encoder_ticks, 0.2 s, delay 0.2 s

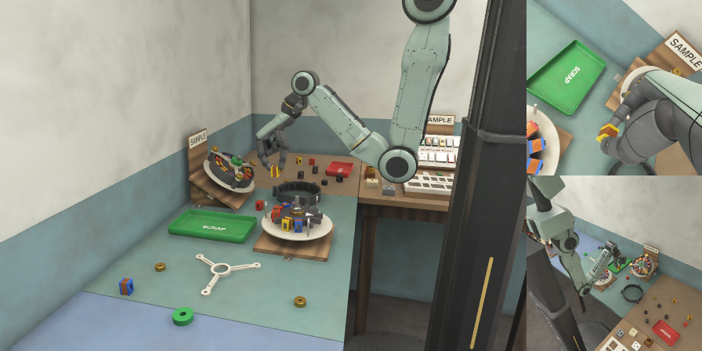R joints 8 -2 135 3 -106 -5, 461 -27 181, -16 0 -99, 99 -3 -16, 6, tips 20 40 149, 21 77 150, 8 54 76, -14 51 67. Torso joints 715. Base. Camera 204 1029 512, 26 -91 -32, -96 -27 0
2141,2028,3585,2080,845,1988,6,20,40,149,21,77,150,8,54,76,-14,51,67,715,0,0,2048

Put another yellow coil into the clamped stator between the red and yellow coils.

2048,2012,3584,2134,851,1913,0,20,47,146,22,68,148,8,54,76,-14,51,67,715,0,0,2048
